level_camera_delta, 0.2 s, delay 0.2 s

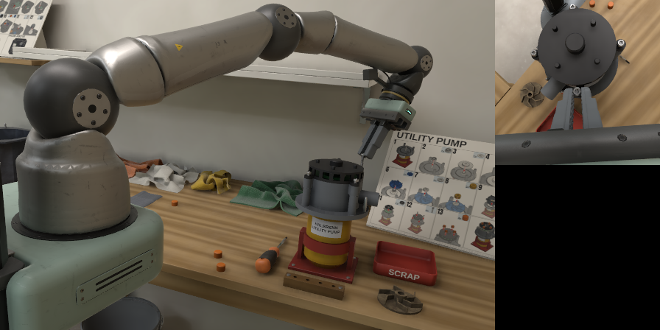R 276 187 901, -42 87 -25, -41 6 91, 9. Base. Camera 448, 2 25 97, 100 -7 0

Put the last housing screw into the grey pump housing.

R501516500500500500491 B500500500
